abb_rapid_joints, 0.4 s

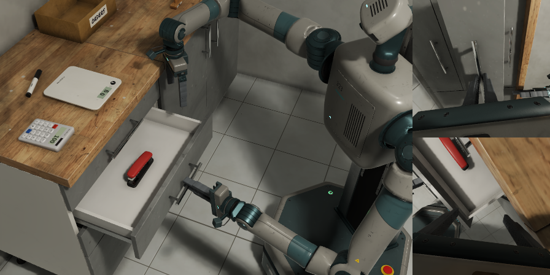R joints 77 76 -70 112 90 -98 35, 496 -486 205, 0 0 -100, 0 -100 0, 128. L joints 21 11 -57 95 -142 12 -103, 562 -205 31, 50 -86 -9, 6 -7 100, 12. Torso joints 515. Camera 876 798 1330, -25 -65 -72, -93 37 -1
T_ROB_R: MoveAbsJ [76.9,76.2,-69.6,111.7,89.9,-98.2,34.8], vmax, fine, tool0;
T_ROB_R: g_MoveTo 128.0;
T_ROB_L: MoveAbsJ [20.8,11.2,-56.8,94.9,-142.5,12.3,-102.7], vmax, fine, tool0;
T_ROB_L: g_MoveTo 11.8;
Set_torso [514.7];

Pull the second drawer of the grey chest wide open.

T_ROB_R: MoveAbsJ [76.9,76.2,-69.6,111.7,89.8,-98.2,34.9], vmax, fine, tool0;
T_ROB_L: MoveAbsJ [9.1,22.5,-53.3,111.2,-143.9,12.8,-103.9], vmax, fine, tool0;
T_ROB_L: g_MoveTo 0.0;
